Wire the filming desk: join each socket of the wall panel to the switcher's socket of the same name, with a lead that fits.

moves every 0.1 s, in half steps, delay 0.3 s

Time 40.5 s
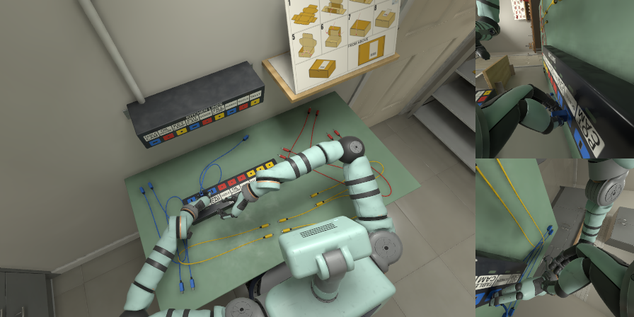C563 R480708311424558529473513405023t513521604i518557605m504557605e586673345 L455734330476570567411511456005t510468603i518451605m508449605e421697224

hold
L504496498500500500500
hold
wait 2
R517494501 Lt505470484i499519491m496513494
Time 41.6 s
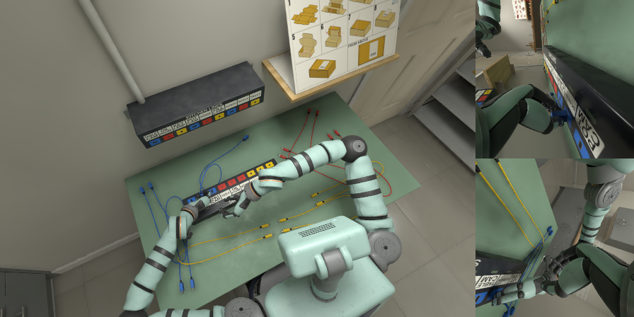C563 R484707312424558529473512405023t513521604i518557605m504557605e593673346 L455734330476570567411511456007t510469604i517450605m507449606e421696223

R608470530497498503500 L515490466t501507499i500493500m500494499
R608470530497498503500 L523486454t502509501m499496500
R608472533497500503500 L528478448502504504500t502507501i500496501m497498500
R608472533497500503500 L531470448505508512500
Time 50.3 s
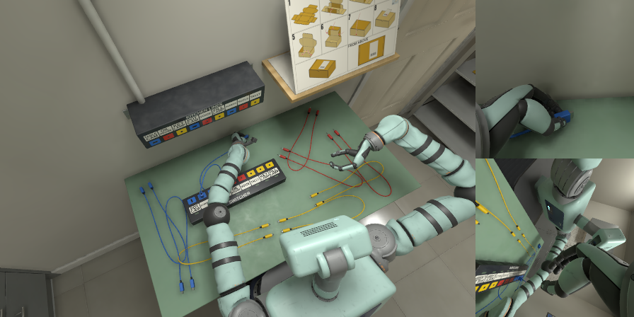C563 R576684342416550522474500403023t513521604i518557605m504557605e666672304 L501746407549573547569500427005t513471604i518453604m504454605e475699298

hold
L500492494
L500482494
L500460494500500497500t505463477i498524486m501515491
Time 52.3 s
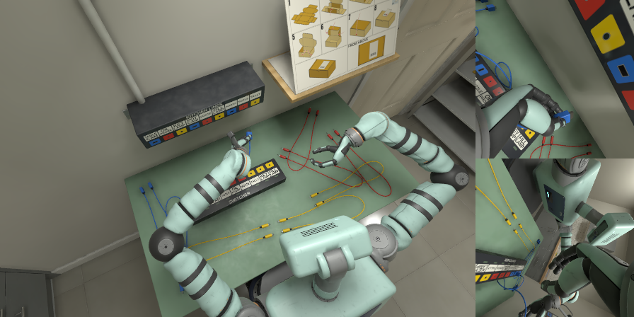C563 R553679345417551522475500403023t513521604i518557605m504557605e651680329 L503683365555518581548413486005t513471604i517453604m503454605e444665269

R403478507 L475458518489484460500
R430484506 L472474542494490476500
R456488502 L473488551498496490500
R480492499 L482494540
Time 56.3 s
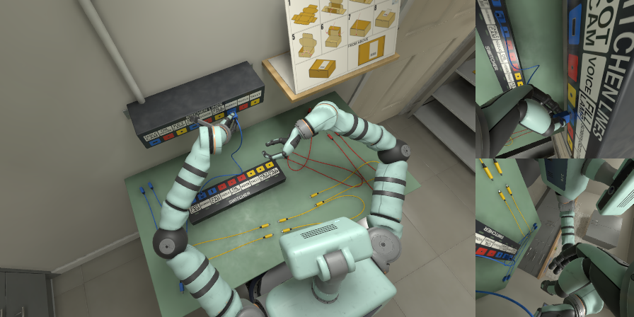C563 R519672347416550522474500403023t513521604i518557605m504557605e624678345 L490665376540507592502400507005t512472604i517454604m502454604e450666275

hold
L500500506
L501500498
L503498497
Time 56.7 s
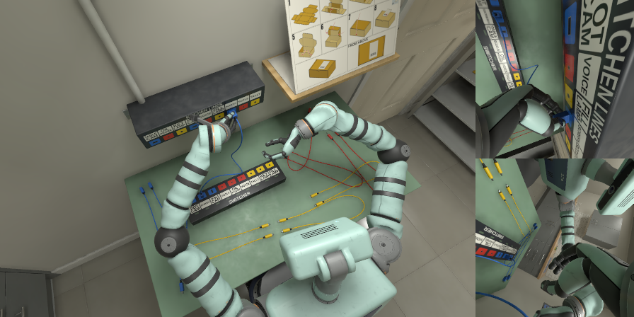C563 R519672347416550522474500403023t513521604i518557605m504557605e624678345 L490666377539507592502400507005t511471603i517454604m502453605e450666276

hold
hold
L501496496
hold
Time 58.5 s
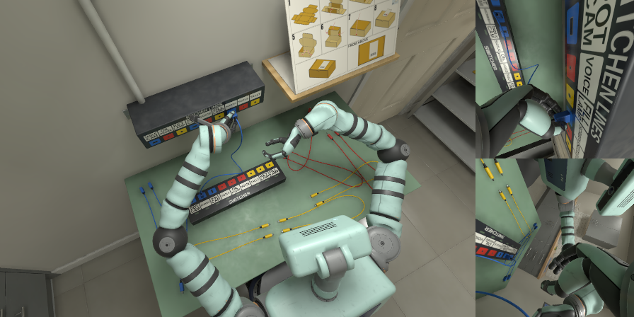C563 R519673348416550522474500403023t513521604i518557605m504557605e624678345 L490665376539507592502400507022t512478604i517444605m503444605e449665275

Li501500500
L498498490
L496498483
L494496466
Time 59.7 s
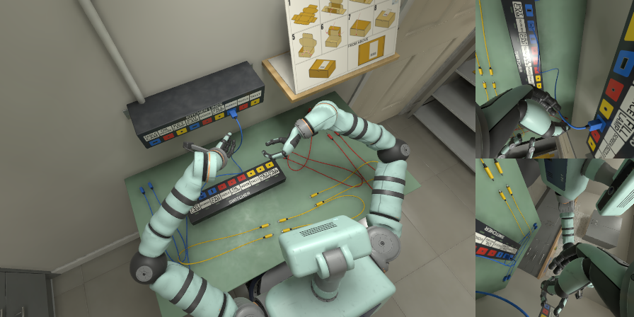C563 R519673348416550522474500403023t513521604i518557605m504557605e624678345 L487667348535510593487402516023t512479605i518443605m503443605e435667255

L456524385457484448500
L450526388457484446500
L448526391457484446500
L450526398457482446500
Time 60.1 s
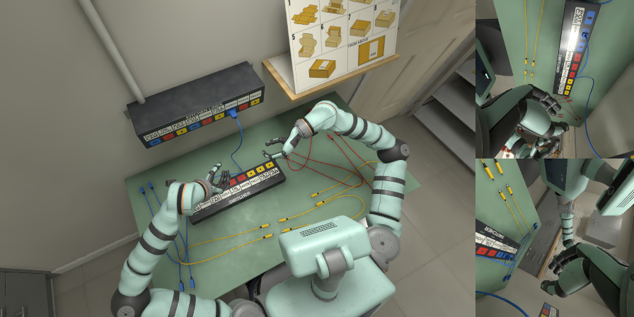C563 R519673348416550522474500403023t513521604i518557605m504557605e624678345 L479673323530525592450422537023t512479605i518443605m503443605e426673234

L452526405455482444500
L457522417457484448500
L466516432462484452500
L476512454471488463500
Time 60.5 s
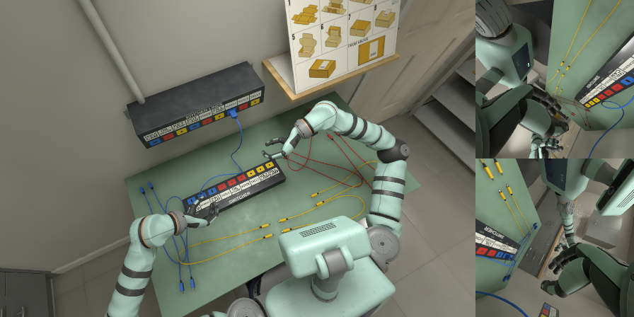C563 R519673348416550522474500403023t513521604i518557605m504557605e624678345 L468680300531541586419464546023t512479605i518443605m503443605e428675206

L486506473481492476500
L493500486489496488500
L500498494
hold
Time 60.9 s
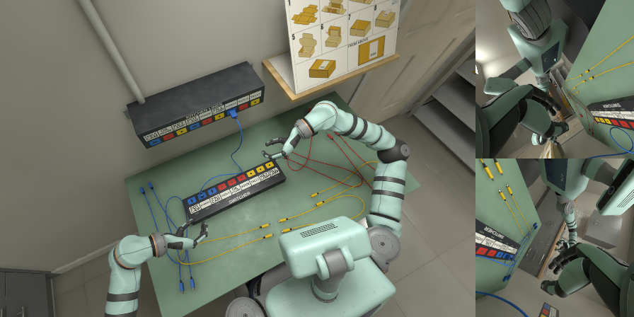C563 R519673348416550522474500403023t513521604i518557605m504557605e624678345 L462684289536549579409498542023t512479605i518443605m503443605e433672195

hold
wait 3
L504498501
hold
hold
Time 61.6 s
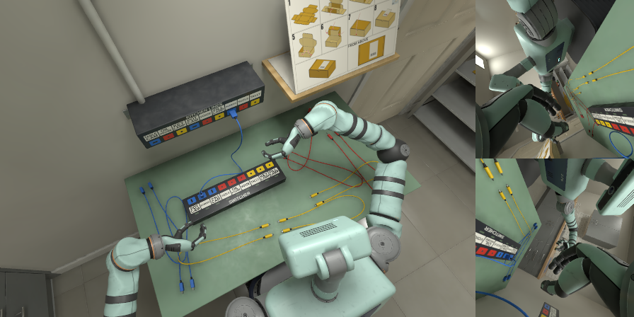C563 R519673348416550522474500403023t513521604i518557605m504557605e624678345 L462684288536550579409500542023t512479605i518443605m503443605e433672194

hold
B500502500
B499510500
B496522500
B494534500
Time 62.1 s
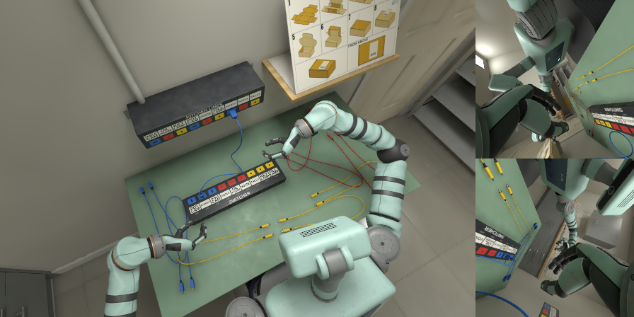C563 R519673348416550522474500403023t513521604i518557605m504557605e623678345 L462684288536550579409500542023t512479605i518443605m503443605e433672194

B492545500
B491553501
B490558501
B490560501
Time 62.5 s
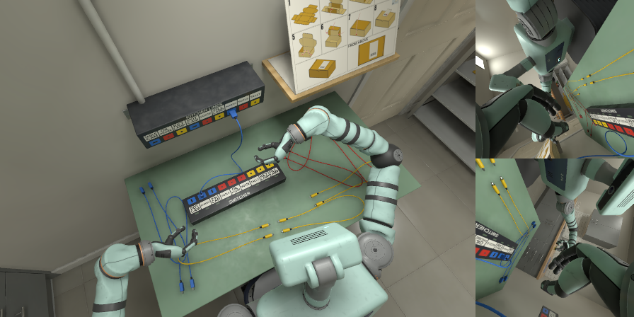C563 R507673340416550522474500403023t513521604i518557605m504557605e611678336 L451684280536550578409500542023t512479605i518443605m503443605e421672186

B490560500
B490556500
B491549501
L507496501500500500500 B493539501
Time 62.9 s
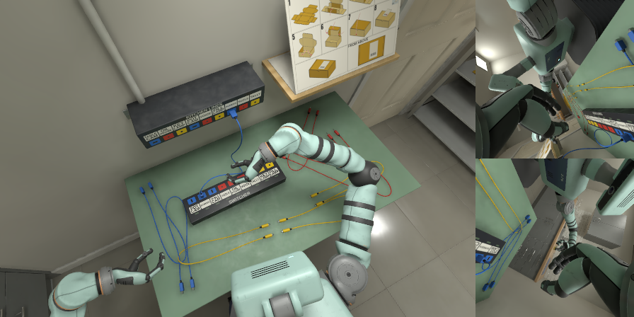C563 R484673324416550522475500403023t513521604i518557605m504557605e590678321 L428684264536550579409500542023t512479605i518443605m503443605e399672171

B496528500
B498515500
hold
L507494501
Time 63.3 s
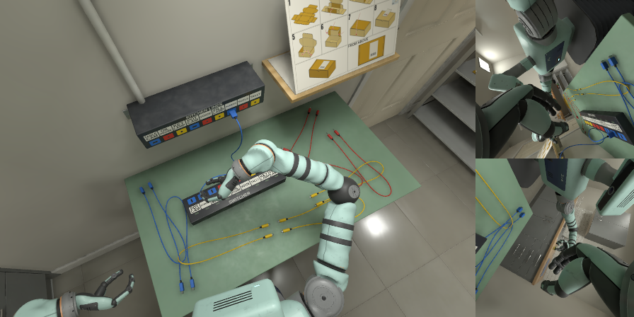C563 R469672312416550522475500403023t513521604i518557605m504557605e575678311 L412684253536550579409501542023t512479605i518443605m503443605e384673160

hold
hold
hold
hold
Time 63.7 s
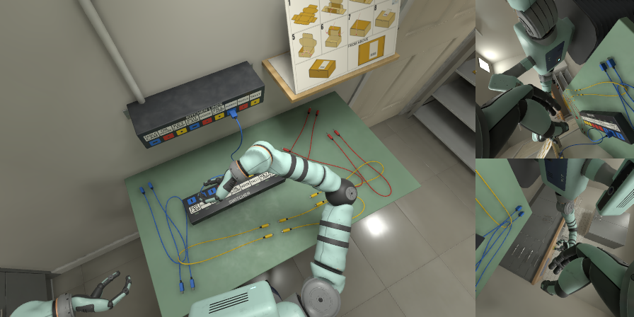C563 R469673313416550522475500403023t513521604i518557605m504557605e574678310 L413684254536550579409500542023t512479605i518443605m503443605e383672159

hold
hold
Ri500501500
Rt500494502i500509502m500495497
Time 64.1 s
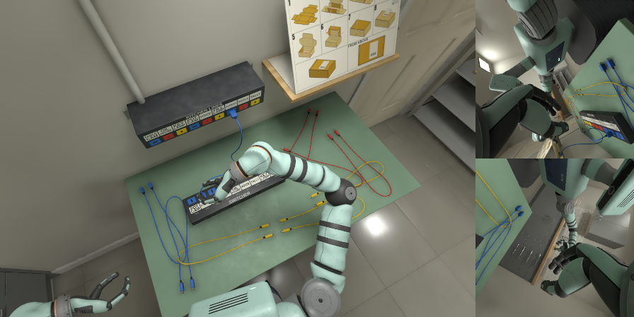C563 R468673313416550522475500403023t513521604i518557605m504557605e573678310 L412684253536550579409501541023t512479605i518443605m503443605e383672159

Rt500482502i498520502m501482482
Rt500473500i496527499m501480467
Rt500474497i495523496m502486464
Ri497514496m501496477
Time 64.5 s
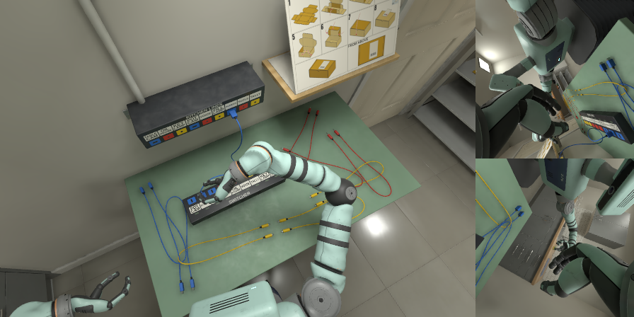C563 R468673313416550522475500403030t512516606i517566607m503550601e574678310 L412684253536550579409501542023t512479605i518443605m503443605e383672159

Rm500499490
Rm500500495
hold
hold
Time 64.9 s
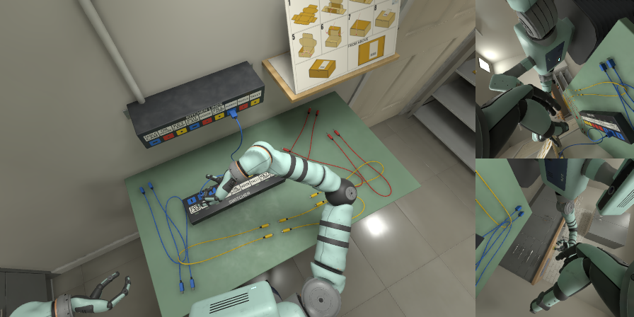C563 R468673313416550522475500403059t512491604i513588604m505536566e574678310 L412684253536550579409501542023t512479605i518443605m503443605e383672159

hold
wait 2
R512500502507504501500t500507501i499495501
R525506508519508503500t500510499i499488496
R544512519531514503500t501514494i500483489
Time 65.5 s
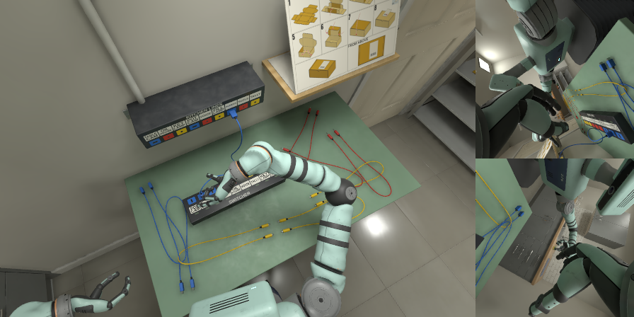C563 R469673313416550523474501403060t512490603i513589604m505536563e574678310 L412684253536550579409501542023t512479605i518443605m503443605e383672159

R565518528543518502500t500514487i500486487
R583524538551520498500t500511488i501490491
R593526544556522492500t500510491i501490496
R598528548556520487500t500509496i501490499
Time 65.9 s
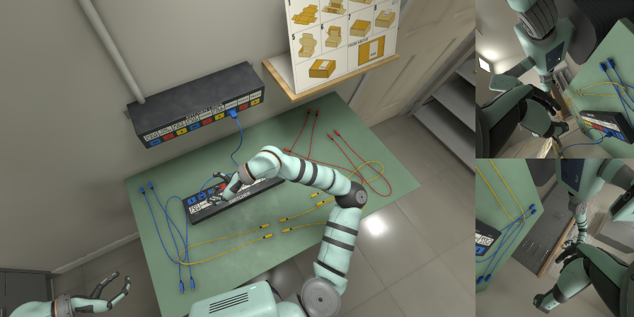C563 R477676318418541541465521409037t513504599i513571595m505536563e585678305 L412684253536550579409501542023t512479605i518443605m503443605e383672159

R599528550553516484500t501507499i501495500
R599530550549512479500i501495500
R601528551546510473500
R601528554543508471500i500497500
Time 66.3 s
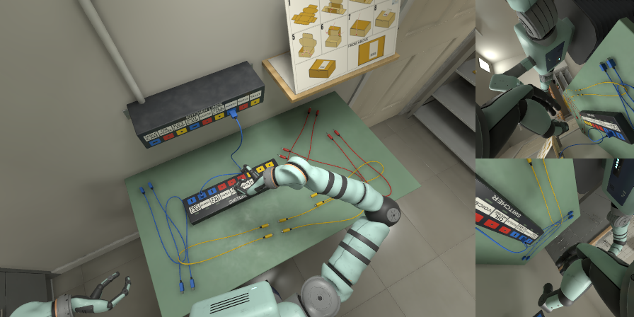C563 R499682330428523566456559432021t513515590i514561591m505536563e604676291 L412684253536550579409501542023t512479605i518443605m503443605e383672159

R600528552540506468500t500501500
R601528554538504467500t500502500
R601528554538504464500
R601528554535502461500t500504499i501495499m500500499
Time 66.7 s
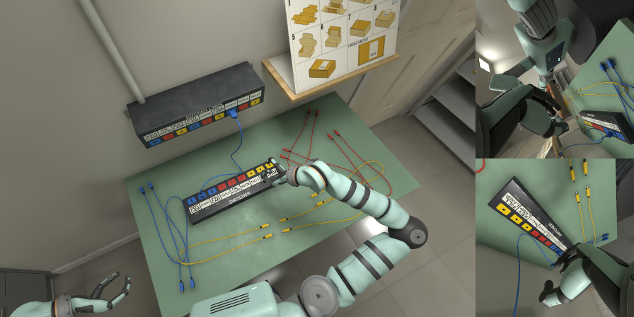C563 R521688342436513576469586459017t514518591i514558592m505536563e614674277 L412684253536550579409501542023t512479605i518443605m503443605e383672159

R601528554532500459500t500502500i500499500e510500479
R601530556530498455500t500504499i500497499
R600532555529498453500t500501500i499502500
R600532555526496451500i500502500
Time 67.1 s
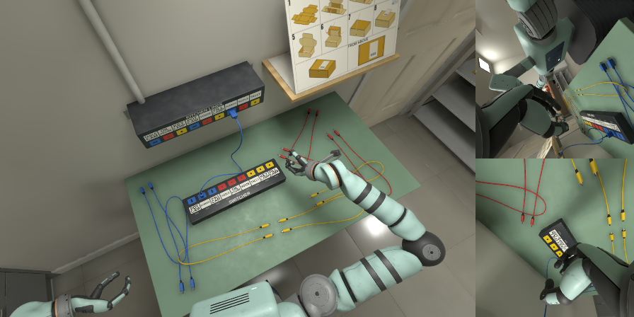C563 R544695355439509579496599486012t514521590i515555591m505536562e617673268 L412684253536550579409501542023t512479605i518443605m503443605e383672159

R599532557524494450500
R599534557522492446500
R599536557520492441500
R594536556517490439500
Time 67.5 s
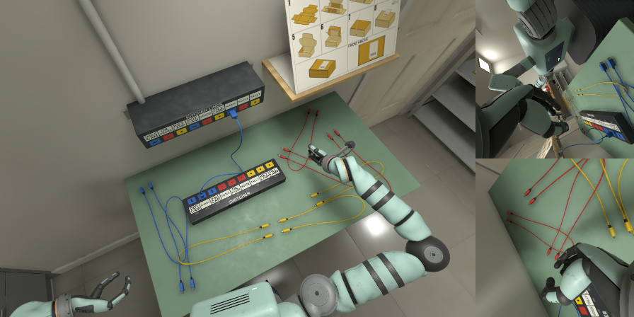C563 R566703367439515578532594507012t514522590i514557591m505536562e618672266 L412684253536550579409501542023t512479605i518443605m503443605e383672159

R590538555513488438500
R584538555511486437500
R578538553508486434500
R569540548506486434500
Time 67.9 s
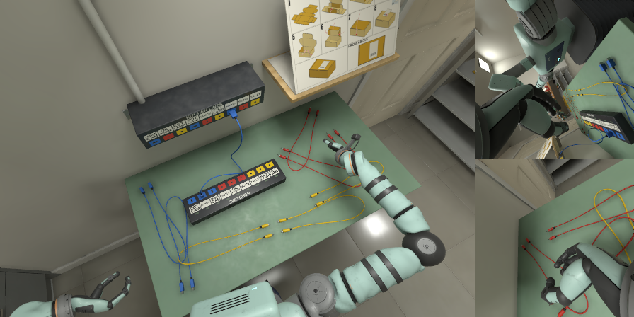C563 R587712380443532575569568524012t514522590i514557591m505536562e616673271 L412684253536550579409500542023t512479605i518443605m503443605e383672159

R561540543502486436500
R547546540499488442500
R534550537498488449500
R520552530498492465500
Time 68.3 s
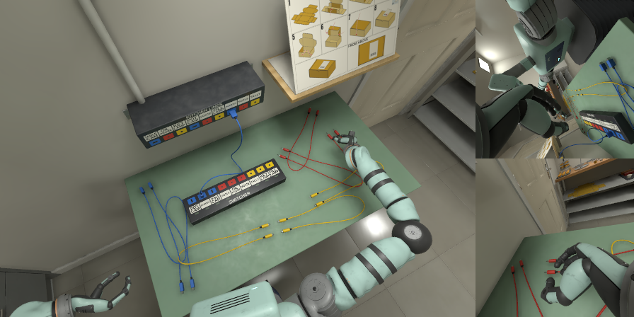C563 R603722391455555571589526536012t514522590i514557591m505536562e614678279 L412684253536550579409500541023t512479605i518443605m503443605e383672159

R507552519498496480500
R501540511
R496524505501500498500
R497508500
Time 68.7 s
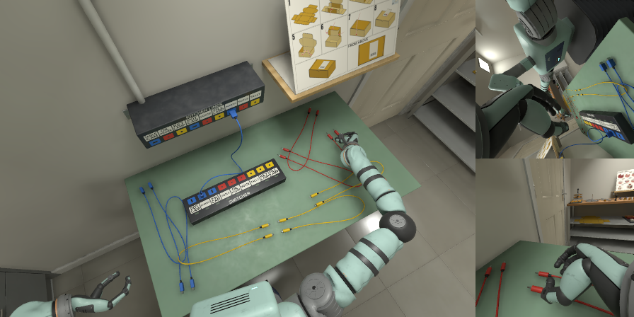C563 R609734397467567567590501543012t514522590i514557591m505536562e611686286 L412684253536550579409500542023t512479605i518443605m503443605e383672159

R498500499
hold
hold
hold
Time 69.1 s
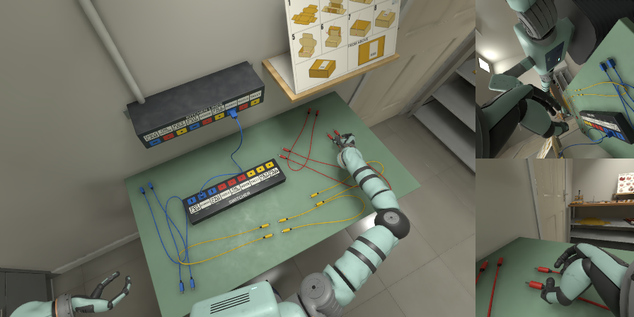C563 R609738398468567567590500543012t514522590i514557591m505536562e610688288 L412684253536550579409500542023t512479605i518443605m503443605e383672159

hold
hold
R498496499
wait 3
R495504506
R490516515500496500500e484516523
R484528528501492498500
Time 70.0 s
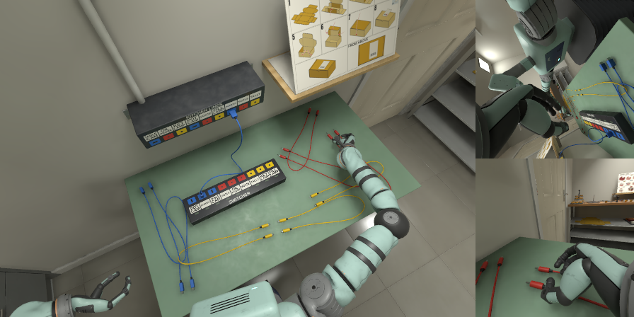C563 R608738398468567567590500543012t514522590i514557591m505536562e610688288 L412684253536550579409500542023t512479605i518443605m503443605e383672159

R481536539501490498500
R484540531500492500500
R489532519500496500500
R494520508
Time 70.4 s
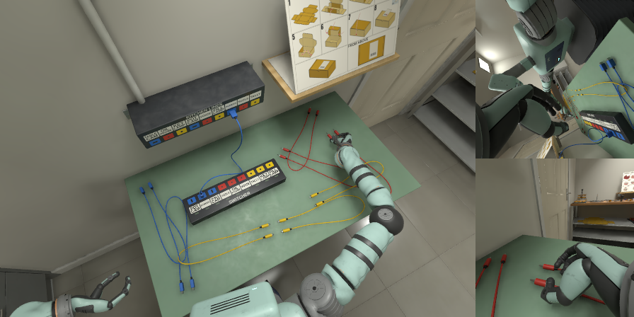C563 R606743404465567566588500547012t514522590i514557591m505536562e605694294 L412684253536550579409500542023t512479605i518443605m503443605e383672159

R496510502
R497506500m500500502
hold
hold
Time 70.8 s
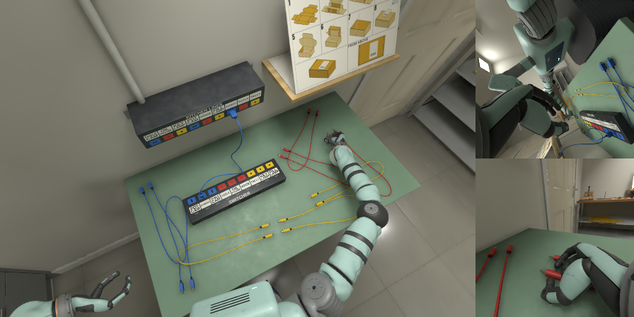C563 R604749408464567565587500549012t514522590i514557591m505536561e602698297 L412684253536550579409500542023t512479605i518443605m503443605e383672159

hold
hold
hold
Rt500503500i500497500
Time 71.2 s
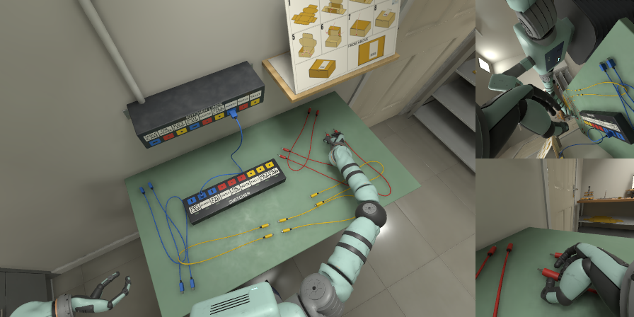C563 R603751408464567564587500549012t514522590i514557591m505536563e602699298 L412684253536550579409501542023t512479605i518443605m503443605e383672159

Rt500504500i500495500
hold
Rt500503500i500495500
Rt500497500i501495500
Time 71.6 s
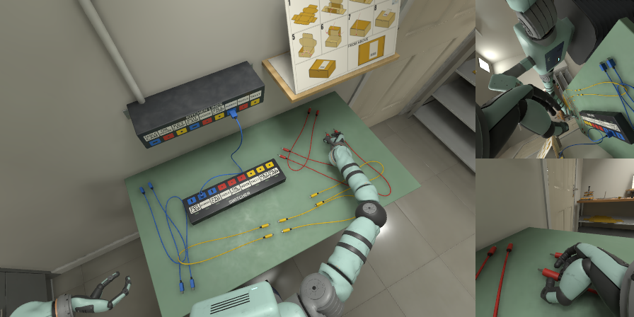C563 R603750408464567565587500549011t514523590i514556591m505536563e602699298 L412684253536550579409500542023t512479605i518443605m503443605e383672159

Rt500497500i501495500
Ri501495500
Ri500495500
Ri500495500
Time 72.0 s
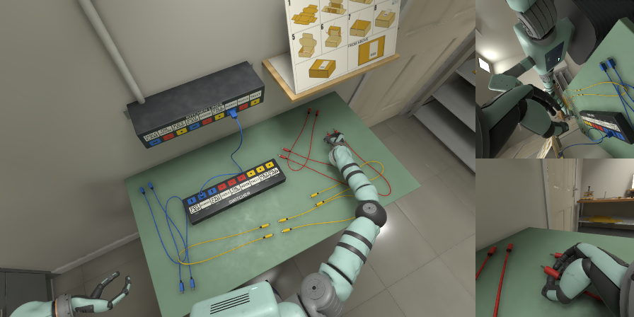C563 R603750408464567565587500549007t515524590i515551592m505536563e602699297 L412684253536550579409500542023t512479605i518443605m503443605e383672159

Ri501495500
Rt500505499i501496498m500500499
Rt501513495i502491493m500500497
Rt502520491i503486488
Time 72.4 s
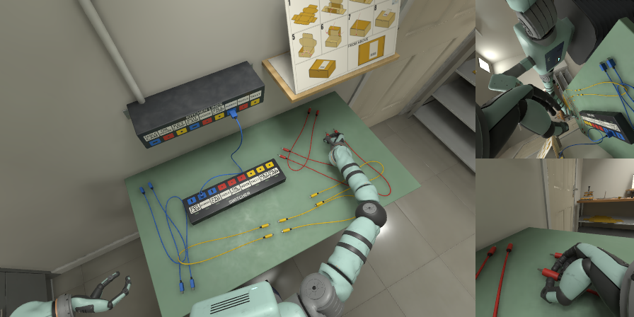C563 R603750408464567565587500549006t514522590i516545592m505536563e602699297 L412684253536550579409500542023t512479605i518443605m503443605e383672159

Rt502519490i503485487m500500497
Rt502520489i504482486
Rm500500497
hold
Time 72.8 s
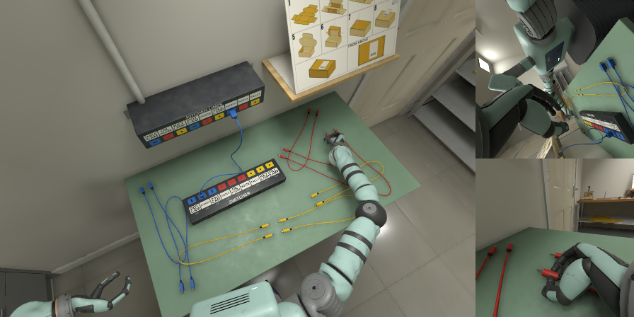C563 R603750408464567565587500549003t515525590i516545592m505537561e602699297 L412684253536550579409500542023t512479605i518443605m503443605e383672159

hold
Rm500500498
hold
hold
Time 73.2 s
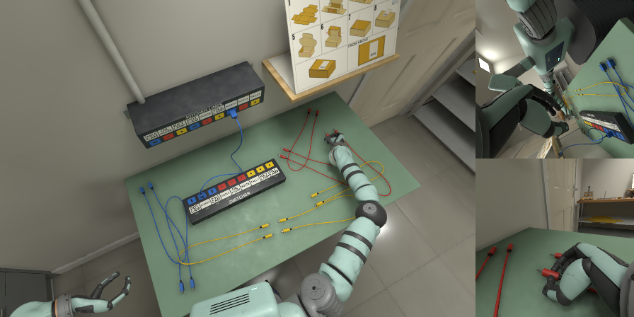C563 R603750408464567565587500549003t515526591i516545592m505538558e602699297 L412684253536550579409500542023t512479605i518443605m503443605e383672159

R501492498m500500498
R500480497
R498462496502500501500
R497448495500500506500i505481484m500500498
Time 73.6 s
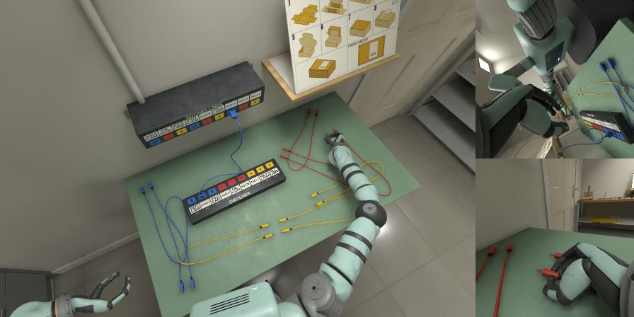C563 R603750408464567565587500549003t514526590i516545593m505538556e602698297 L412684253536550579409500542023t512479605i518443605m503443605e383672159

R489442488501504517500
R480442480503508531500
R468450470504512548500
R456460463505514559500
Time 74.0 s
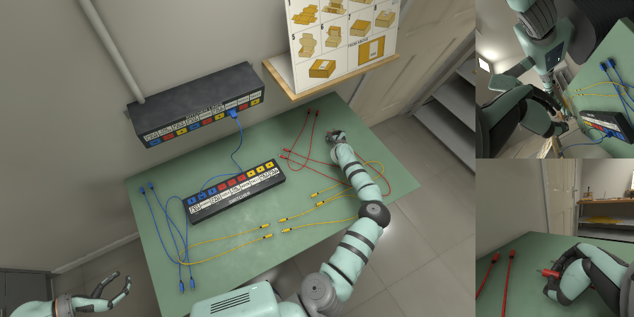C563 R603742408461565565587503549002t514527590i515545593m505538554e604693295 L412684253536550579409500542023t512479605i518443605m503443605e383672159

R448468456501516564500
R442472451499518567500
R436476449496518564500
R433478446494516560500
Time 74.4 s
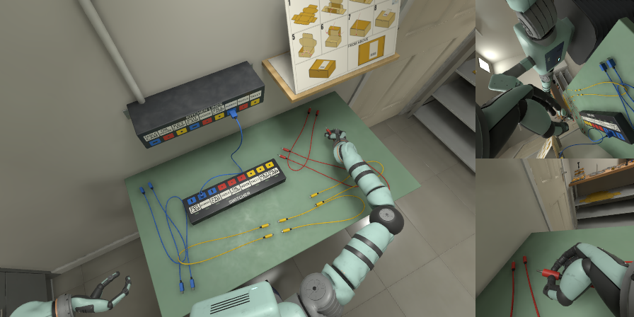C563 R594732401447546571585535540002t514527590i515545593m505538553e610686288 L412684253536550579409500542023t512479605i518443605m503443605e383672159

R431480445492516559500
R430482444491516558500
R428486442488516555500
R428486442486514554500
